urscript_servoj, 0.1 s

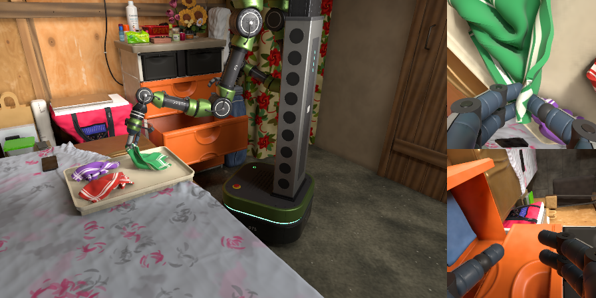R joints 6 -21 135 23 -91 -43, 449 -115 742, 71 64 -31, 24 20 95, 36, tips 0 -27 145, 12 26 147, -12 26 147. L joints 44 12 96 -19 -82 -108, 472 582 632, 38 -9 -92, -32 92 -21, 0, tips 0 11 145, 12 -5 147, -12 -6 147. Torso joints 399. Base. Camera -500 1521 1192, 43 -80 -41, -88 -47 0
servoj([0.1002, -0.3732, 2.3508, 0.4062, -1.5827, -0.7440]) # right
rq_move(182) # right
set_thumb([0.000, -0.027, 0.145]) # right
set_index([0.012, 0.026, 0.147]) # right
set_middle([-0.012, 0.026, 0.147]) # right
servoj([0.7625, 0.2171, 1.6722, -0.3326, -1.4280, -1.8798]) # left
rq_move(255) # left
set_thumb([0.000, 0.011, 0.145]) # left
set_index([0.012, -0.005, 0.147]) # left
set_middle([-0.012, -0.006, 0.147]) # left
set_torso([0.399])
set_base([0.000, 0.000, 0.0000])

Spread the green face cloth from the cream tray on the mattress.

rq_move(183) # right
set_thumb([0.000, -0.027, 0.146]) # right
servoj([0.7707, 0.1510, 1.8125, -0.2839, -1.4633, -1.7367]) # left
set_thumb([0.000, -0.016, 0.129]) # left
set_index([0.012, 0.017, 0.134]) # left
set_middle([-0.012, 0.017, 0.134]) # left
set_base([0.000, 0.000, 0.0002])
